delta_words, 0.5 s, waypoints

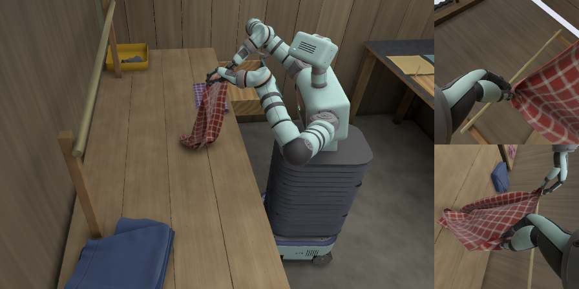R 76 718 1331, -55 78 32, -50 1 -87, 0, tips 10 35 105, 18 38 104, 3 41 107. L -1 657 1102, -66 72 20, 70 69 -20, 0, tips 15 -44 103, 20 -52 105, 6 -44 104. Base. Camera 1893, 2 66 75, 100 -4 0

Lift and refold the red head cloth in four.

R right 17 up 71 near 6 tipaway 2 cw 5 tipleft 4t508539475i497478485m502484490 L right 12 up 26 near 18 tipaway 1 cw 4 tipleft 2t504468478i496524489m498509494 B500500500
